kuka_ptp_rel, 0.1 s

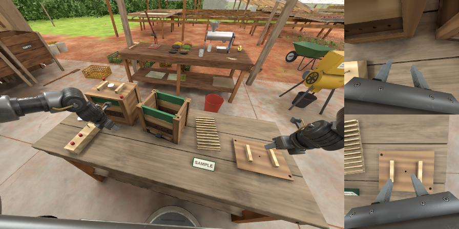R joints 110 78 -117 125 -68 -15 -49, 435 -469 982, 33 -1 -94, 5 -100 3, 50. L joints 94 56 -112 104 -56 -15 -75, 560 388 930, 34 -4 -94, -48 -87 -14, 52. Torso joints 782. Base. Head 3 45. Camera 132 4 1481, 71 4 -71, 5 -100 0

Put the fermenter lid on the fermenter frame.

R: PTP_REL {A1 -1.99, A2 1.93, A3 -0.52, A4 -2.20, A5 2.57, A6 -1.13, A7 -1.61}
